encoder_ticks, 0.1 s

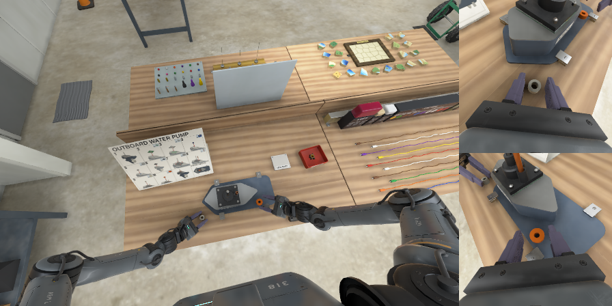R joints 29 55 -115 90 27 6 -139, 251 -203 55, 39 65 -65, 86 -51 0, 52. L joints 30 42 -122 82 31 1 -135, 244 131 21, 36 -67 -65, -88 -48 0, 42. Torso joints 659. Base. Head -12 69. Camera 215 -11 966, 35 -7 -93, -20 -98 0
2375,2669,735,3068,2359,2113,471,52,2391,2524,665,2986,2398,2054,508,42,659,0,0,2048,1916,2830

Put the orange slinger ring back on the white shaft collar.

2374,2669,735,3068,2360,2112,471,52,2390,2524,665,2986,2399,2054,508,18,659,0,0,2048,1917,2830
